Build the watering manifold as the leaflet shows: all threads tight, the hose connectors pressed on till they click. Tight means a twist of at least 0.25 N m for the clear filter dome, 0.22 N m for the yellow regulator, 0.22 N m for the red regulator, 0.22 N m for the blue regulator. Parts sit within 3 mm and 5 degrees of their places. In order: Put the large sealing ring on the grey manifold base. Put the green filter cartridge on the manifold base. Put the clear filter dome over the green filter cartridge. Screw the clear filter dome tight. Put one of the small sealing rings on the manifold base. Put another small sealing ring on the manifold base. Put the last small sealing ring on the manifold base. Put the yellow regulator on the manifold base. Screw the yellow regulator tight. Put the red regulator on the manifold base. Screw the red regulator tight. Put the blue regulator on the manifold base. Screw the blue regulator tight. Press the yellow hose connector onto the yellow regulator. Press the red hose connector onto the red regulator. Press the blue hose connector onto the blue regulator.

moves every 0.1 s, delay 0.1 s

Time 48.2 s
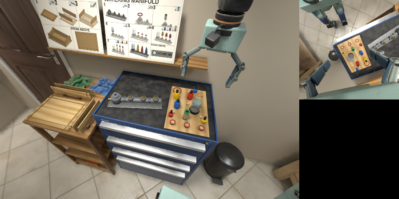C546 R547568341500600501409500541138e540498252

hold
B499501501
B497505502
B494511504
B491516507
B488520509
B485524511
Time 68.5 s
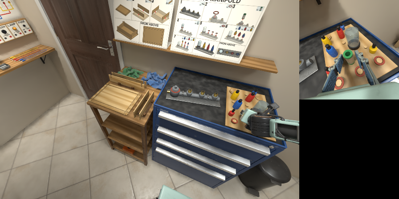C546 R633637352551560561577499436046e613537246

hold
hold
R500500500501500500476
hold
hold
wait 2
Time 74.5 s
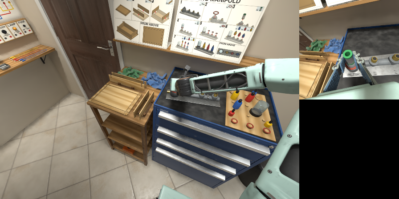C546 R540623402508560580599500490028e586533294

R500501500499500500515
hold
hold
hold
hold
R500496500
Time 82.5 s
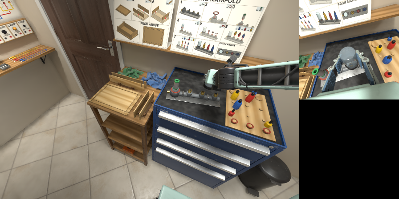C546 R576600388525558578595500470049e584513264

R450494517501491501500
R450493517501491501500
R451494517500491500500e492504520
R453495516500492500500e494506521
R461499513500493500500e496507520
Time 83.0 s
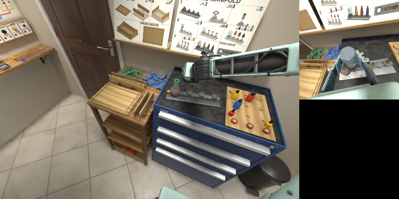C546 R546597399511558581599500487049e579515275

R471504510501495500500
R483512505501497501500
R493520502
R499526500
R500529500
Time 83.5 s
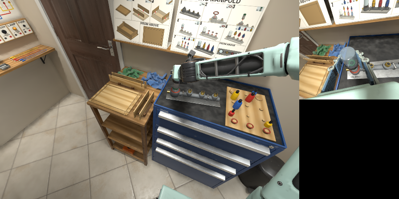C546 R540606401508558581600500490049e581521284

R499526500
R500520500e508515511
R500512499e506510507
R500505499
hold
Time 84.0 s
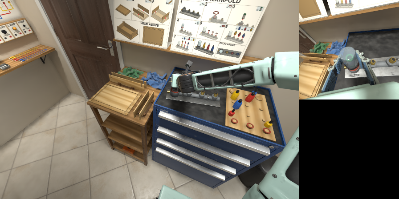C546 R540615401508558581600501490049e585528289

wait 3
R501501501
R501503501
R501505501500500499500
R501506501
R500505501
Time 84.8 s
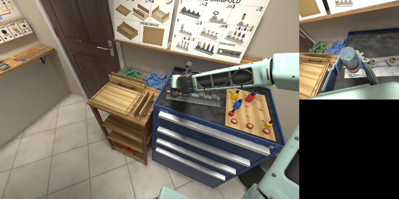C546 R541617401508558581600500490049e585529290

R500505500
R500505500
R500506500
R500506500
R500500500500500500500
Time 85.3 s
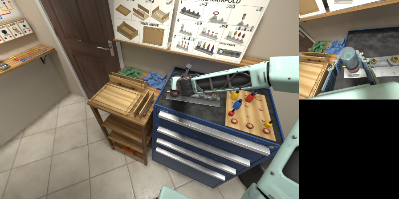C546 R540619402508557582600500490049e586531292

hold
hold
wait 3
R501500499499500500517
hold
hold
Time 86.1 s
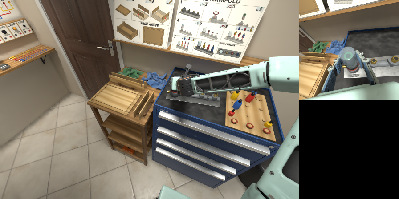C546 R541619401508558581600500491058e586530291

hold
hold
R500500500498502499500
R500500500496504500500
R500500501494507501500
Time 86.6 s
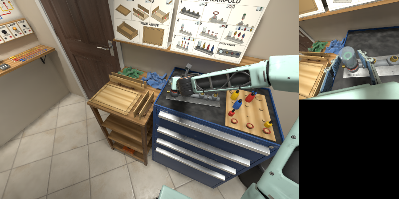C546 R541619401510560579599500488066e583529292

R501501501491510501500
R499500501489511501500
R499500501488512502500
R500500500488513503500e489506513
R500500500488513504500
